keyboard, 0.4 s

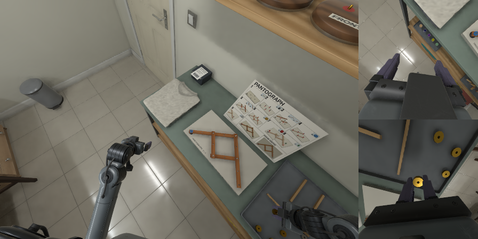R 459 764 -122, -1 100 0, -36 0 -93, 26. L -207 703 200, 9 88 46, 98 2 -22, 94. Base. Camera 860, 0 90 43, 100 0 0

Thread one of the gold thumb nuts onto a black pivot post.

R> a44 r4 w76 q16 x25
